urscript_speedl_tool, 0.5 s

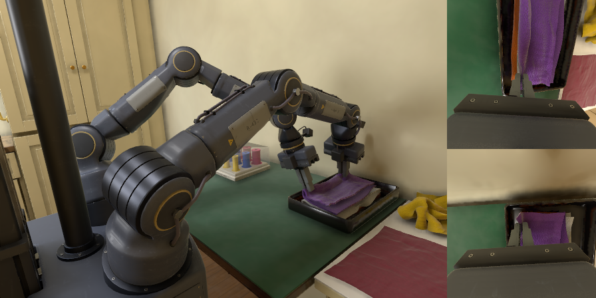R 379 348 870, 18 93 32, 65 13 -75, 5. L 230 345 762, 31 94 -14, 54 -29 -79, 4. Base. Camera 412, -2 27 96, 100 7 0

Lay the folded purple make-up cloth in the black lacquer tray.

speedl(in_tool([-0.003, -0.005, 0.008, 0.00, 0.00, 0.00]), a=5) # right
rq_move(245) # right
speedl(in_tool([0.000, -0.008, 0.006, 0.00, 0.00, 0.00]), a=5) # left
rq_move(245) # left
set_base([0.000, 0.000, 0.000])
